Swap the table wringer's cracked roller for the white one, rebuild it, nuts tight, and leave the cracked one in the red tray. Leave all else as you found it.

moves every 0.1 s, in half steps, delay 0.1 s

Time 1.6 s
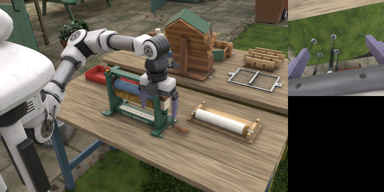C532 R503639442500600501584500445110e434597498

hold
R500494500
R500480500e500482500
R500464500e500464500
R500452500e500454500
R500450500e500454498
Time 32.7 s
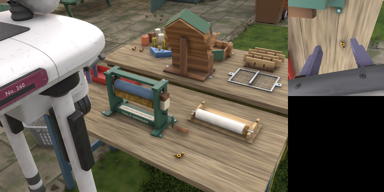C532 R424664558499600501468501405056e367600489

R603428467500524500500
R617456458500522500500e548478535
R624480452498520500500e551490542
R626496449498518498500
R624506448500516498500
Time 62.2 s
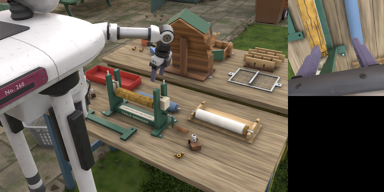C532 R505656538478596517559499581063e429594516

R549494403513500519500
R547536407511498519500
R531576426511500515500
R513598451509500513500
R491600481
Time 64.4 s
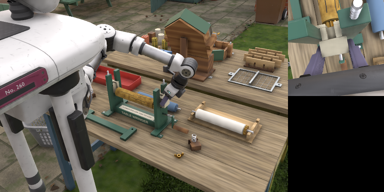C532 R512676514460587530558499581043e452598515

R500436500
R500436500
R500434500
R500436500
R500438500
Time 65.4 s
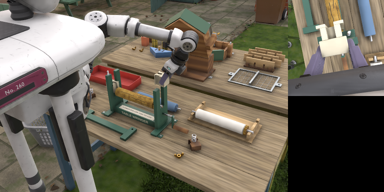C532 R512649513460587530558499581043e448584511

R500498496
R510498475
R520502447
R528520420
R529544406
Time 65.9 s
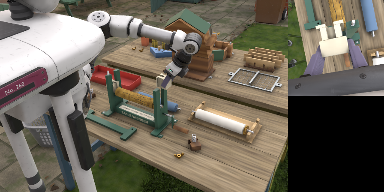C532 R515650506460587530558499581043e451584510

R522572411
R513592427
R506606440498500498500
R501612452
R495616464
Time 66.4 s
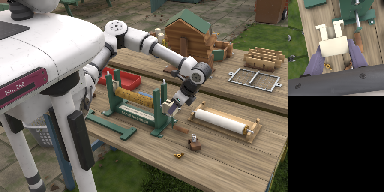C532 R519673485460587530558499581043e466593509

R492616471498498498500
R493612479e520574505
R495604486e522570500
R496584494
R498560498
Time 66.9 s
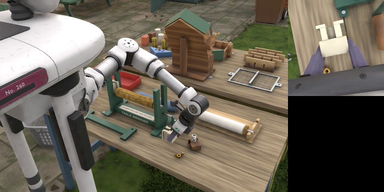C532 R518703480460587529558499582043e474612510

R500538500
R500524500500500500521
R500512500
hold
hold
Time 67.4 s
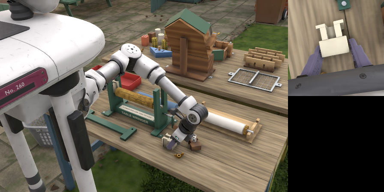C532 R518711480460587529558499582058e476618509

hold
hold
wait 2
R509480493
R515458489
R498448494
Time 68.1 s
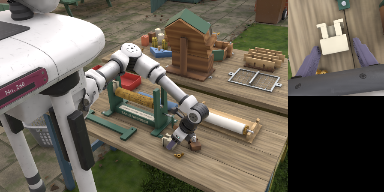C532 R519708479460587529558499582064e476617509

R470446506498500498500
R444434520494500494500
R426420529493500489500
R419416535489500485500
R419418540487500483500e338444523
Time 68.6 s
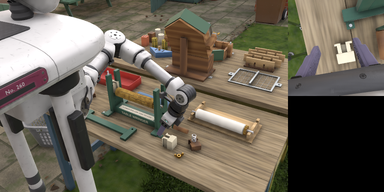C532 R506690483466591525558499581064e461604514

R419420546485500481500
R420422553485500481500
R422426557485500479500
R424430561483500479500
R425432567484500477500
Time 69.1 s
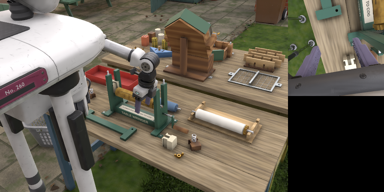C532 R484669496484598513558499581064e414592514

R425436573484500477500e348532435
R426442579482500477500
R428446585482500477500
R432454591484500477500
R431462593484500477500
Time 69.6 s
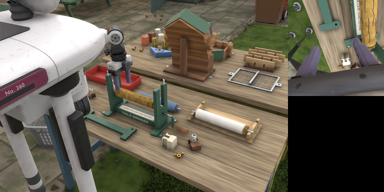C532 R464653516506600496559500581064e375600497

R433472598484500477500
R437482604484500477500
R441498606485500479500
R445514606485500481500
R453536605487500483500
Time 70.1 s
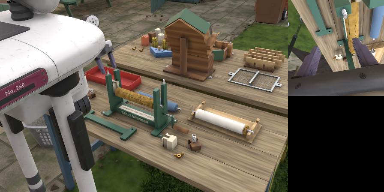C532 R447647543527594481559499581064e367612493

R461556598489500483500
R475584578489500485500
R490604557491500487500
R510604525
R524592498
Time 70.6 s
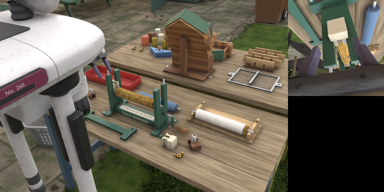C532 R439667564541587471559499581064e375626500

R525570488
R519546489
R511522493
R504506496
hold
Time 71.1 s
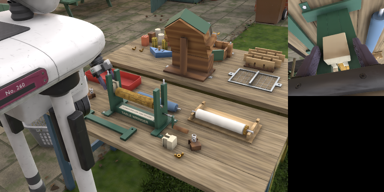C532 R443680562540587472559499581064e376635500

hold
R502500500500500500460
R502500500500500500460
R500500500500500500460
hold
R500500500498500500460
R500500500498500500490
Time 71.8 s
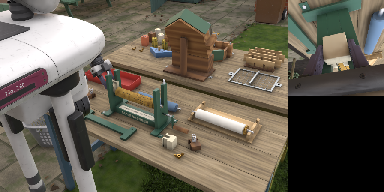C532 R444680562540587472559499581044e376635500

R500498500500500500490
R500486500500500500490
R500470502
R500452502
R500440500
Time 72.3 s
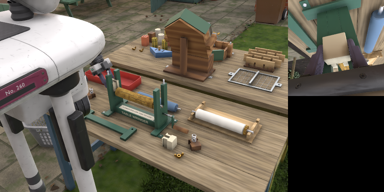C532 R444677562540587471559500581043e376633500

R500434500
R498434500
R498436500
R500436500
R500438500
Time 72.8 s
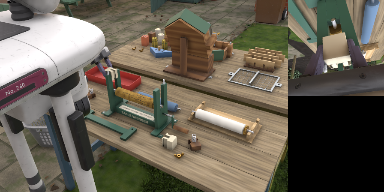C532 R444661562540587471559500581043e376625501

R500444500
R500466500
hold
hold
hold
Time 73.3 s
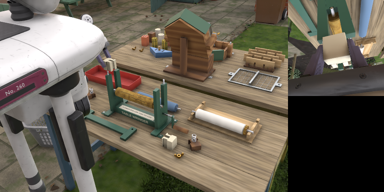C532 R444649562540587471559500581043e377619502

hold
R473504516502498500500
R445512534502494500500
R425540543500486500500
R419574542500482500500
R427602535500478500500
